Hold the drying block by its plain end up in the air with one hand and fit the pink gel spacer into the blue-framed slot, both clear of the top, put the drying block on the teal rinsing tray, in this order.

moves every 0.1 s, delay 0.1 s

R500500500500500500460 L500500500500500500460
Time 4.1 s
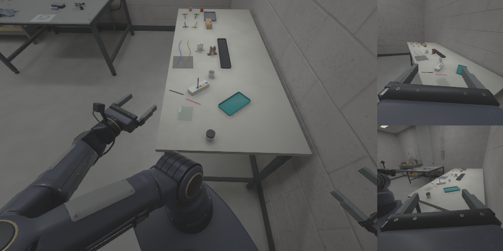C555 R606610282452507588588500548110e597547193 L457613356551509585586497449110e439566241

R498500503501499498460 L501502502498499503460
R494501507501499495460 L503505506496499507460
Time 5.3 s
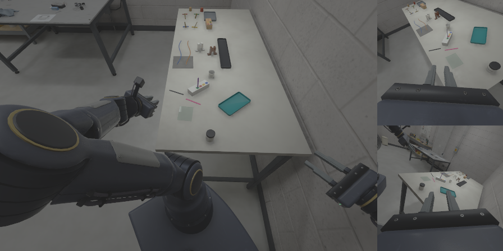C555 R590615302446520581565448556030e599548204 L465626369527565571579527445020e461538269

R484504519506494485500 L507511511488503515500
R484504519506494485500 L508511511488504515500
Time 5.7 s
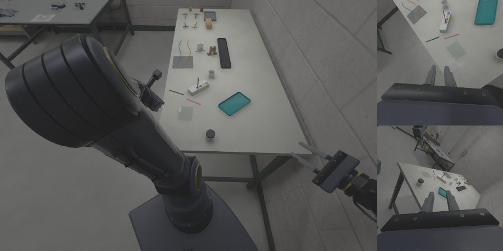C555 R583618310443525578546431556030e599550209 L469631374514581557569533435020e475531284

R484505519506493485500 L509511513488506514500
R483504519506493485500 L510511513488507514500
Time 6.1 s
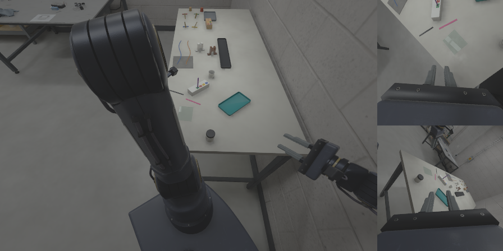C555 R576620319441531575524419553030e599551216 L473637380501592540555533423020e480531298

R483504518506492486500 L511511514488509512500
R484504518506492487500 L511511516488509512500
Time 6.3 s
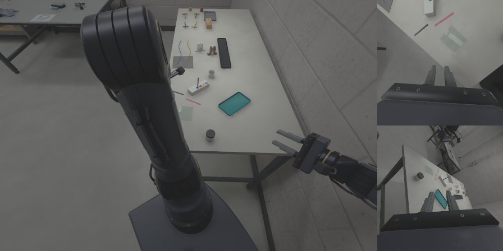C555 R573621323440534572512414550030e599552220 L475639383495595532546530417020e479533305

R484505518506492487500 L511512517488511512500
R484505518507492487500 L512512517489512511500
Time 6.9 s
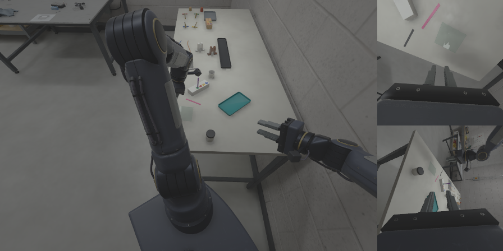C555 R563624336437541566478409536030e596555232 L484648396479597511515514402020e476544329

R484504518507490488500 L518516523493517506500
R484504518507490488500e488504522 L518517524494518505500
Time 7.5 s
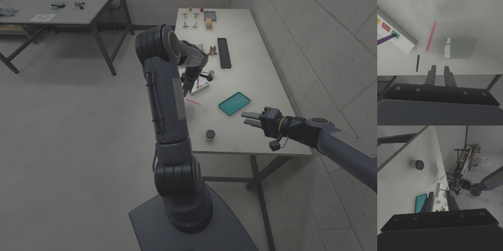C555 R552628348435549559448416513030e589559246 L496661412473596509474501403020e482560349

R486504515506491491500 L514522520500518502500
R489503512505493493500 L511521516500515502500
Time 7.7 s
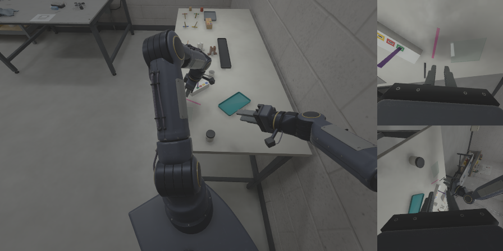C555 R549629352435551556442419506030e587561250 L499666417472595512461500408020e484565353

R494501506504496495500 L507513510500510501500
L503505503
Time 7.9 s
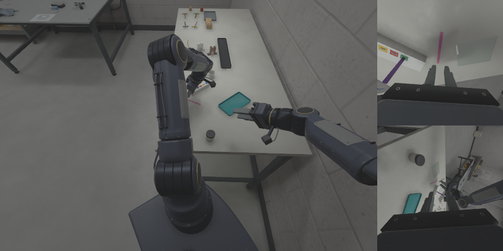C555 R548630354435552555438421501030e586562251 L501669420472595514453499412020e486568355

hold
hold
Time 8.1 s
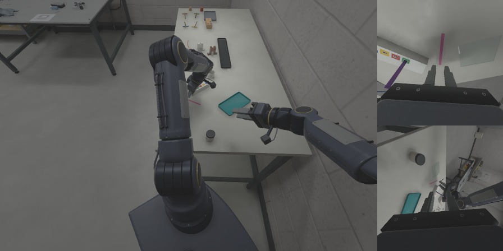C555 R548630354435552555438422501030e586562251 L501670420472595514453499412020e486569355

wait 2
L500498499
R500498498 L499497498
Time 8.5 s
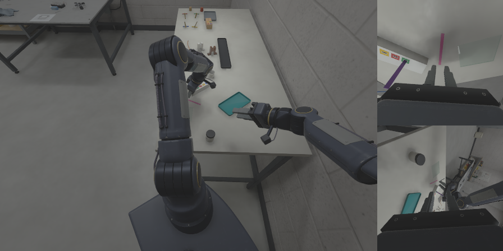C555 R548630354435552556438421501030e586562251 L501670420472595514453500412020e486568355

hold
hold
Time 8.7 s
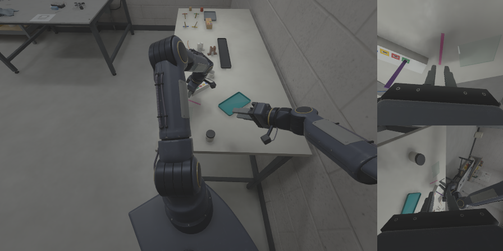C555 R548629354435552556438421501030e586562251 L501669420472595514453500412020e485568355

hold
L497509500501500500500
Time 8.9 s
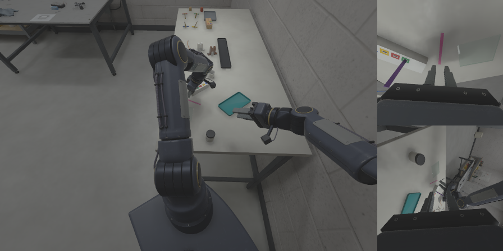C555 R548629354435552556438421501030e586562251 L501669420472595514453500412020e485568355

L494519502e498514508
R499499499 L493523503e497517510
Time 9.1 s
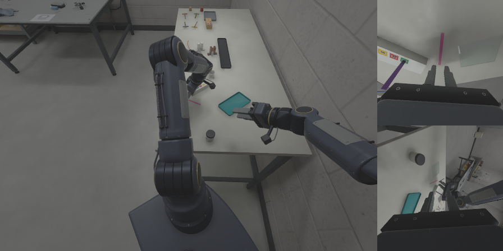C555 R548629354435552556438421501030e586562251 L500673421472595515453500412020e485571357

L495518502
L497513501
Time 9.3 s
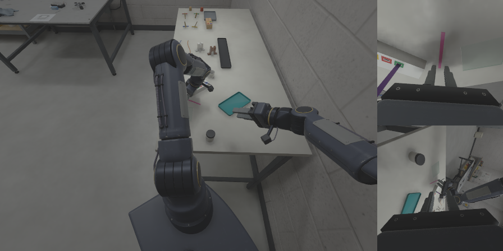C555 R548629354435552556438422501030e586562251 L499678421473595515453500412020e485573358

L497508500
L498503499
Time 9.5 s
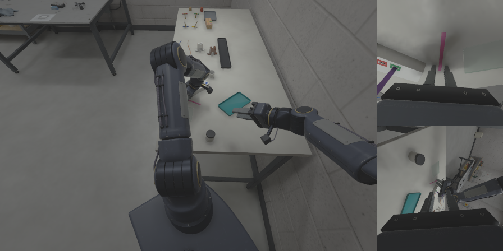C555 R548629354435552556438421501030e586562251 L498680422472595515453500412020e485575359

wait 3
L499499499500500500480
hold
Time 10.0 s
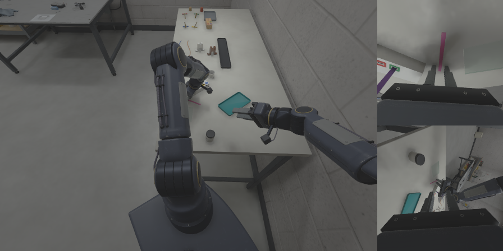C555 R548629354435552556438421501030e586562252 L498680422473595515453500412020e485575359

hold
hold
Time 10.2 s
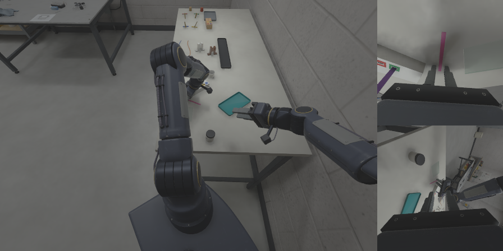C555 R548629354435552556438421501030e586562251 L498680422473595515453500412020e485575359

hold
R500499498
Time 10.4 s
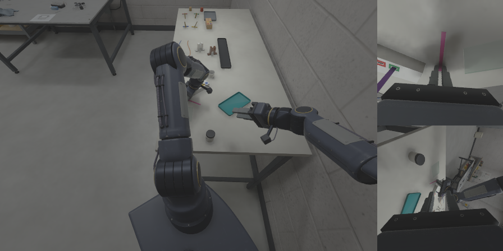C555 R548629354435552556438421501030e586562251 L498680422473595515453500412007e485575359

hold
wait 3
R496500503 L499488498
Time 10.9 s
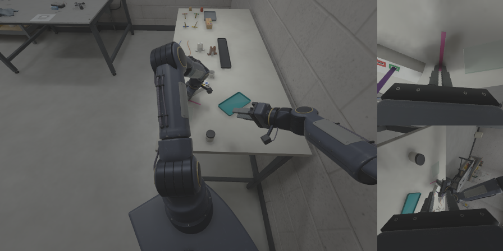C555 R548629354435552556438421501030e586562251 L498680422473595515453500412007e485575359

R493501507 L500477496500499499500
R489502512 L503469487500497494500
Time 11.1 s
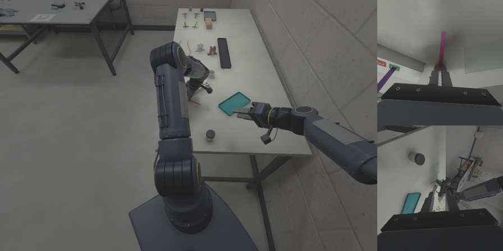C555 R547629355435552556438421501030e585563253 L498677421473595515453500412007e484572357

R487503515 L506468477500495488500
R484504518500500500500 L509471470499494485500
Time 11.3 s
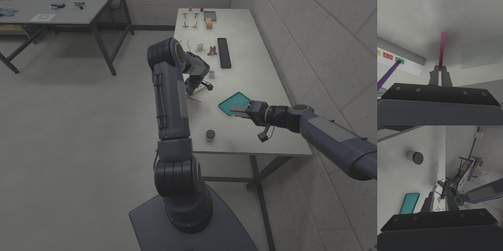C555 R544630358435552555438421501030e583565256 L499671418478596514455503411007e481565352

R484505518 L510477467498493483500
R484506518 L511482465498493483500e478479475
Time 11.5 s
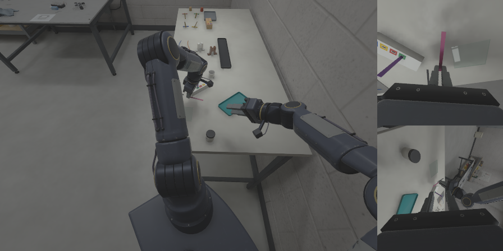C555 R541631362435552555438421501030e581567260 L501665412488598513460507409007e477559347

R485506516 L510485463497493483500
R484508514 L510487461496493483500
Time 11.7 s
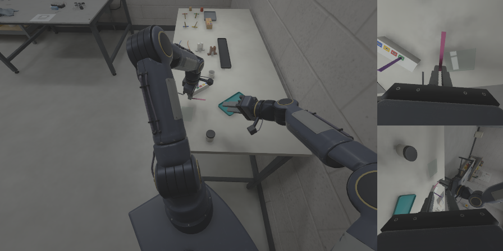C555 R538633366435552555438421501030e578570263 L503662405500599512466511407007e473555341

R484510513 L511487461496492482500
R487509510 L511488461496493483500
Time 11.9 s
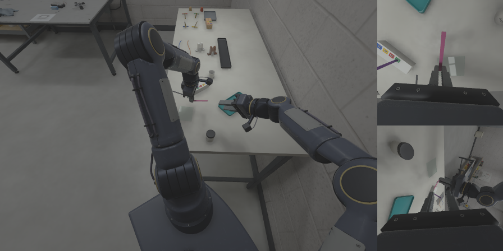C555 R534635369435552555438421501030e576573266 L506659396512599509472512405007e470550335

R491506507 L511489463496493484500
R495502503 L509490470496495487500
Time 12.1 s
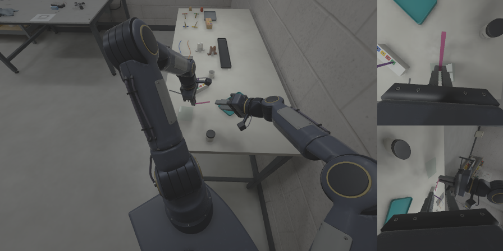C555 R532637372435552555438421501030e574574268 L508657389523597507479512403007e468547330

L506492477497496490500
L503496488498498494500
